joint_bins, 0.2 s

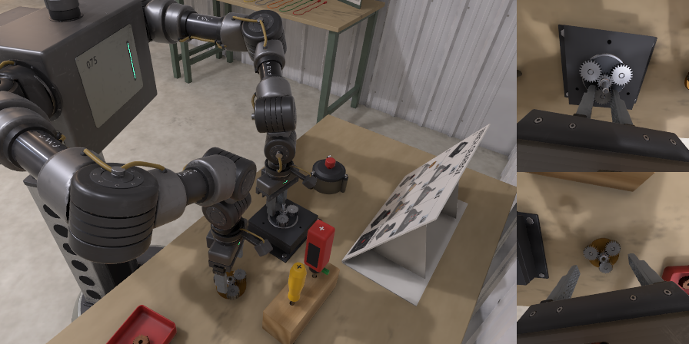R joints 95 31 -114 109 -68 -3 -10, 482 -226 903, 0 0 -100, -5 -100 0, 88. L joints 94 -6 -115 74 -66 11 -38, 537 -9 904, 0 0 -100, -50 -87 0, 28. Torso joints 773. Base. Camera 662 -694 1616, -19 74 -65, 97 26 2

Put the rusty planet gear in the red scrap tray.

128 128 128 128 128 128 128 205 128 128 128 127 128 128 128 102 128 128 128 128
